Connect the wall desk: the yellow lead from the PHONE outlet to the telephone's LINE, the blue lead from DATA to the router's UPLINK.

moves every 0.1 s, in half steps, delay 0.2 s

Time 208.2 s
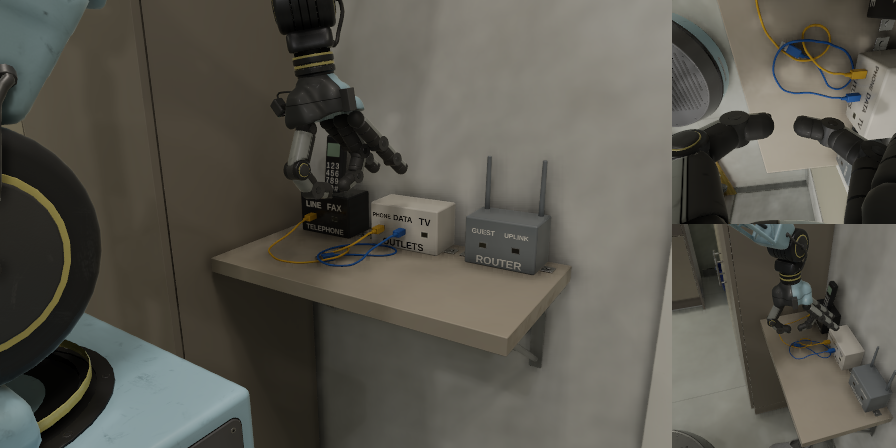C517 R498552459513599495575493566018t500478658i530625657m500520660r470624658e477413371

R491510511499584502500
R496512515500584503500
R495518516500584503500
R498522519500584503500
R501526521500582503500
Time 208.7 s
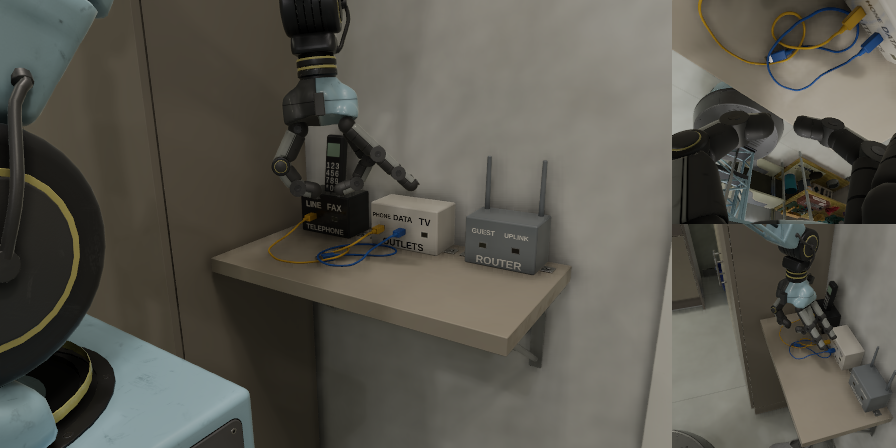C517 R495554461504599487600495494018t500478658i530625657m500520660r470624658e475417378

R504528524500582500500
R504532524500574500500
R507532523502564501500
R509528517502546501500e511516519
R506520512502526501500
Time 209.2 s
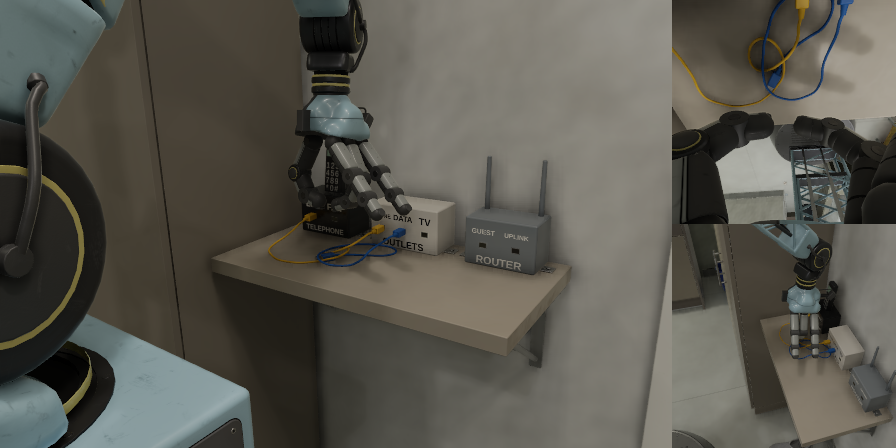C517 R495561467494599488569495428018t500478658i530625657m500520660r470624658e475422387

R502510507501512498500
hold
hold
hold
R498508499500502497500t500501500m500499500
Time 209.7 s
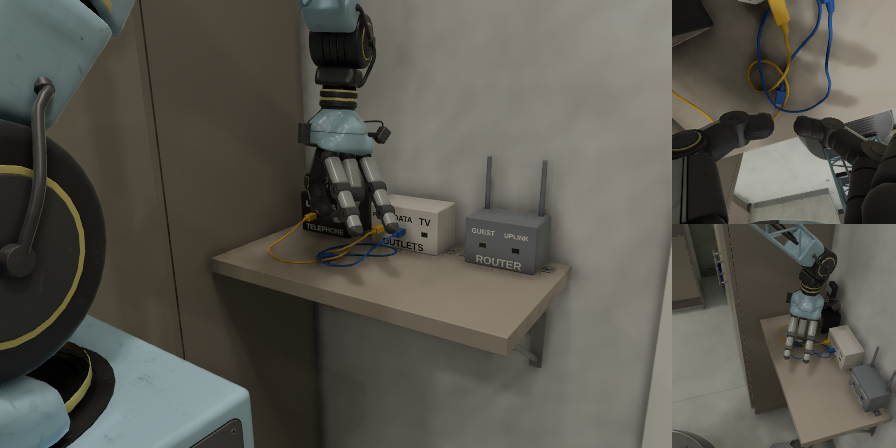C517 R496566470491599491549496413018t500478658i530625657m500520660r470624658e476424390

R497518498498504493500t500505500m500495500
R494532498497508488500
R493540500496512482500t500504500m500495500
R494544498497510485500t500500499i500499501m500498499
R496540499497506490500t500505497i500497503m500491495r500498501
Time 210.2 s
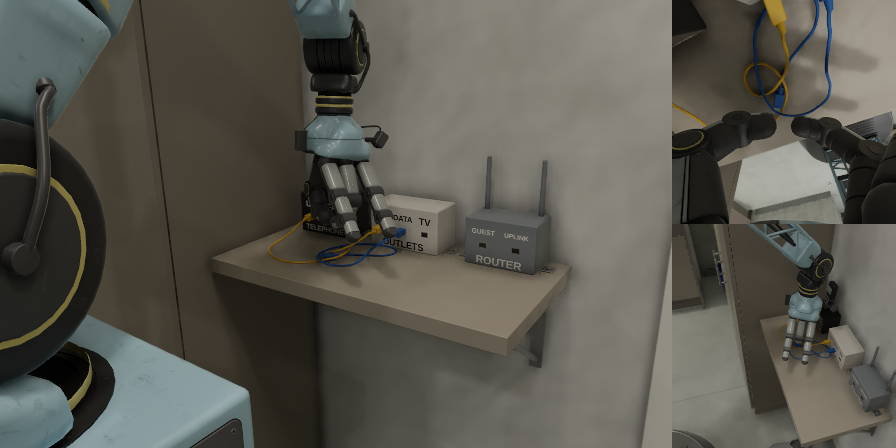C517 R496570470496599490546493412012t500481658i530625657m500516660r470624658e473425393

R500532500t500501500i500499500m500499500r500501499
R500526500t500502499i500499501m500496499r500501499
R500520500501500498500t500506497i500496503m500491496r500499500
R500514500t500500501i500502499m500503502r500504496
R498508499
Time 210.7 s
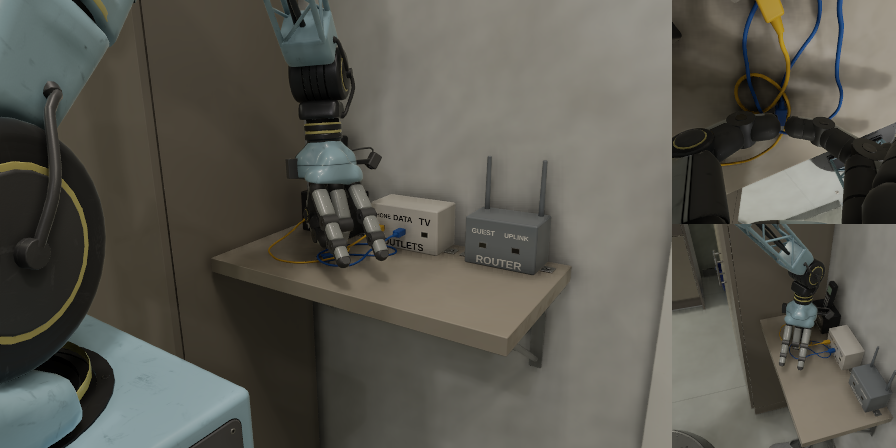C517 R496579470503599487541487410003t500484657i530623658m500511658r470621660e469429399

R500506500r500509492
Rr500505496
Rt500497503r500505496
Rm500502502r500501498
Rt500496504
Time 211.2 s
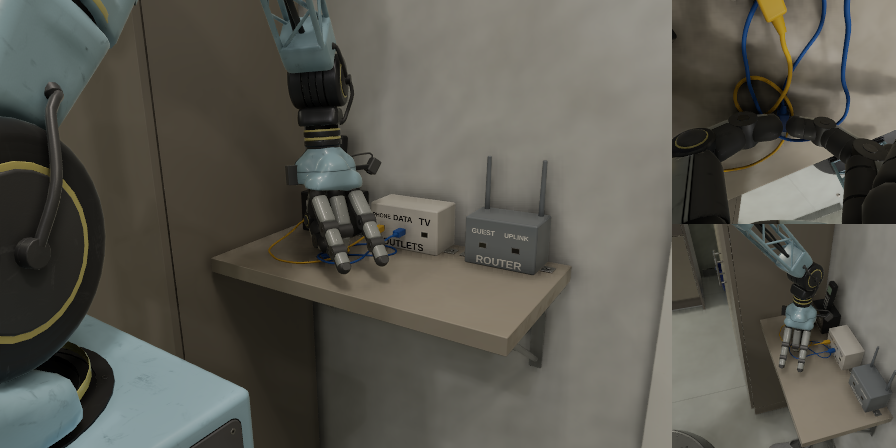C517 R495581470504599488541488409002t500486656i530624657m500512659r470623658e469430400

Rm500503502r500502498
R497504498t500495504r500503497
R495504496t500495505m500503502r500503497
R490504497r500505496
R486504499t500495505m500499500r500505496
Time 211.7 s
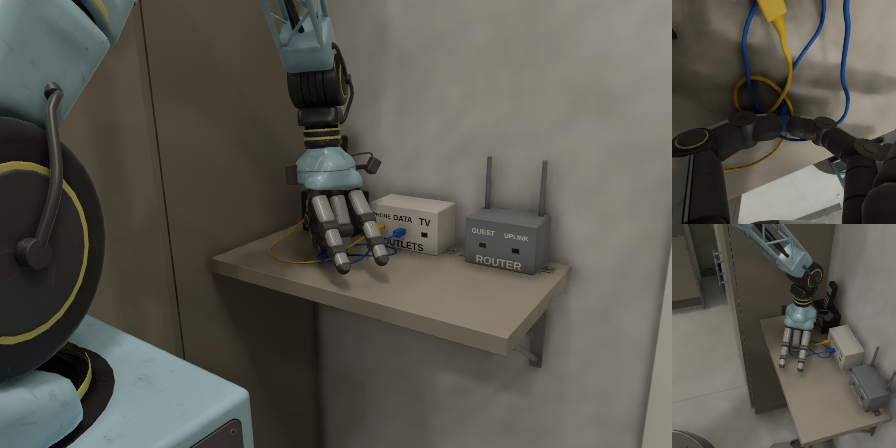C517 R495581470504599488540488409004t500486656i530624657m500513660r470621660e469429400

R482506501499504502500m500499499
R479506501499508502500
R480504503500514500500t500498501m500499499
R482500504500516500500
R485500503500514500500t500501499
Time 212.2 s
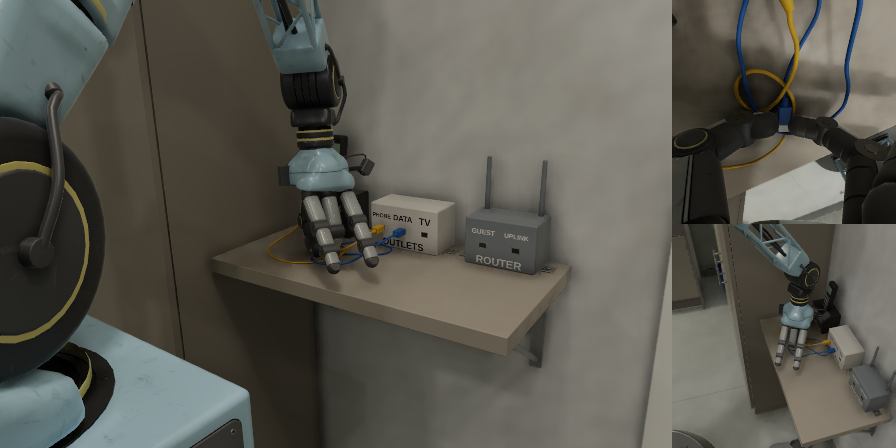C517 R492582470503599488538488408009t500482660i530624657m500514660r470625657e467429400

R490500503500512500500t500501498
Rt500502498
Rt500502498
hold
hold
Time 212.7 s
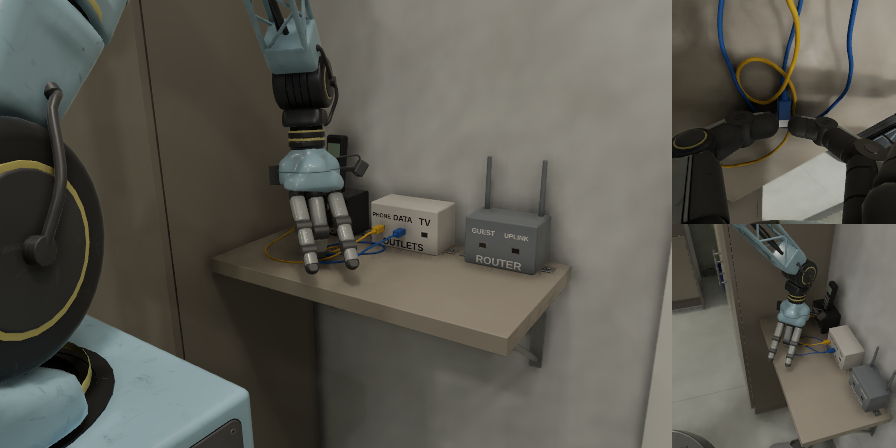C517 R488582471502599488527488405008t500483659i530624657m500514660r470625657e465429401

hold
R496500499
R491500498t500502500m500498500
Rt500505500m500495500
Rt500502500m500499500
Rt500501498i500499501m500497498r500498501
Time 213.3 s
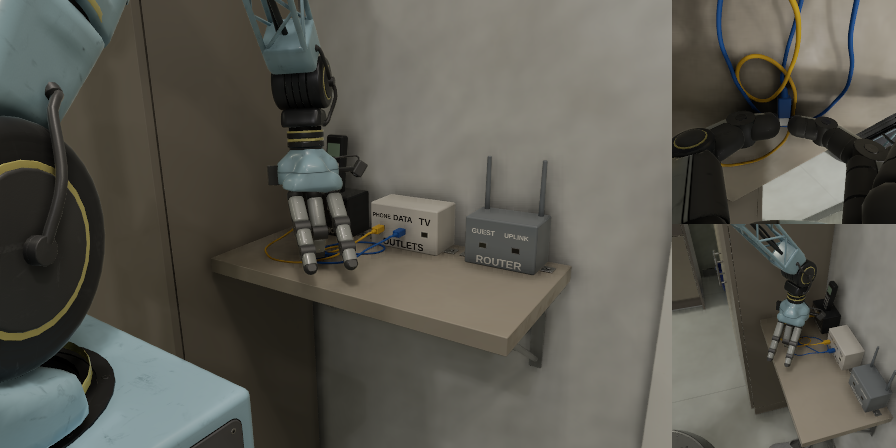C517 R487582470502599488527488405006t500484658i530624657m500513660r470625657e465429401

Rt500502497i500494505m500494496r500495504
Rt500504497i500493506m500492495r500493506
Rt500505497i500492506m500491495r500492506
R497500500i500492506r500492506
R493500500500502500500i500492506r500492506e504500501
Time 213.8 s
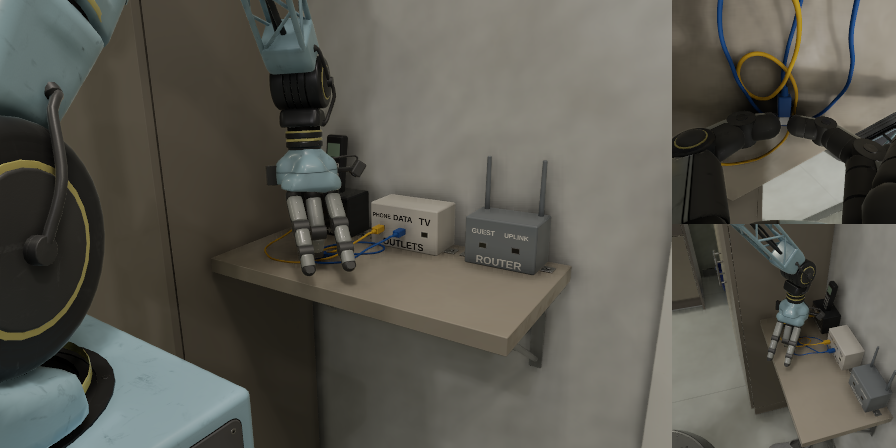C517 R487582470502599488527488405006t500484658i530620661m500513660r470621660e464429401

R486500502500504500500i500492505r500492505
R483498502500506500500i500492505r500492505
R479500504500506500500i500492505r500492505
R480500503500506500500i500492505r500492505
R480500503499506502500i500492505r500492504
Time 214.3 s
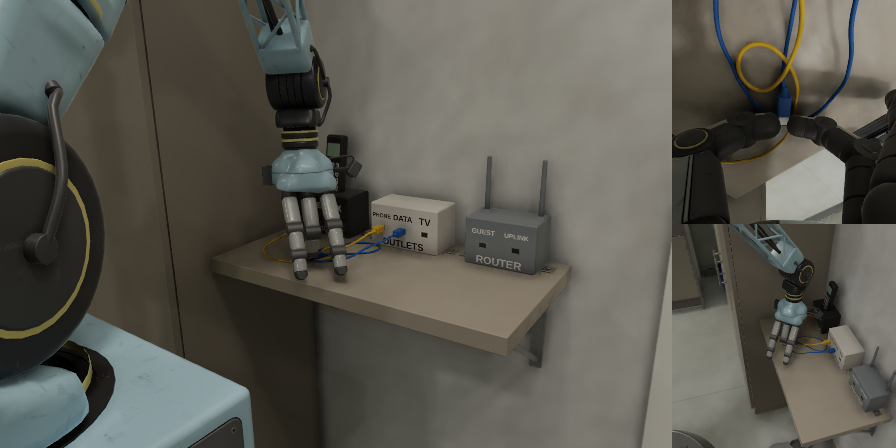C517 R485582471502599488525488404006t500484658i530608669m500513660r470608669e464429401

R480498503499506502500i500494503r500493504
R482500504500506500500r500494503
R482500504500506500500
R486500502i500498501
R490500500500502500500
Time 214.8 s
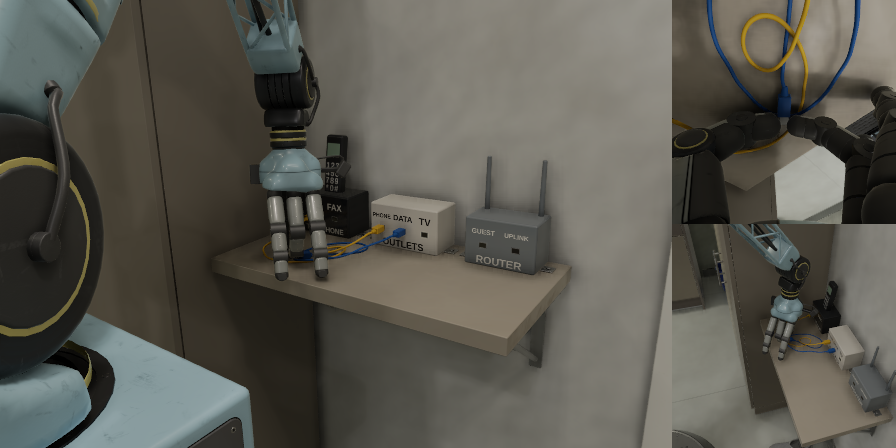C517 R480581472501599487520487403005t500484658i530597675m500513660r470597676e461429402

R494500501
hold
hold
hold
Rt500504498i500499500m500494497
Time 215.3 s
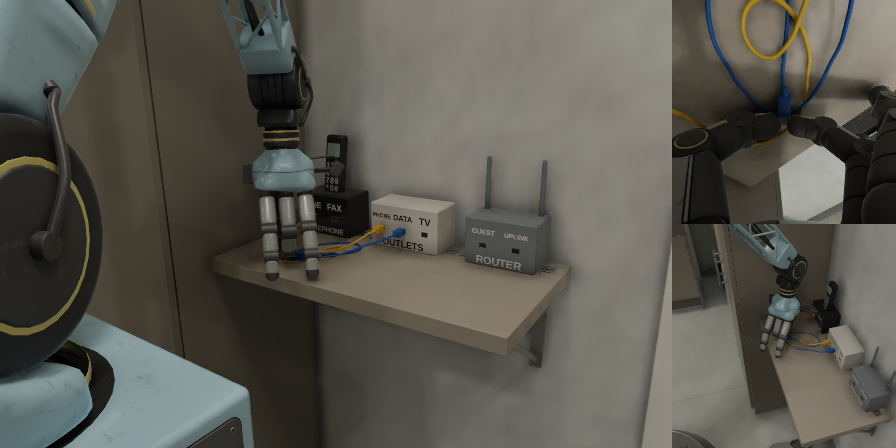C517 R477581472500599487517487402005t500484658i530596676m500513660r470595676e460429402

Rt500501499i500499500m500498499
Rt500499500i500501500m500501500
Ri500501500
Rt500498500i500502499m500502500r500502499
Rt500496500i500512494m500504500r500512494
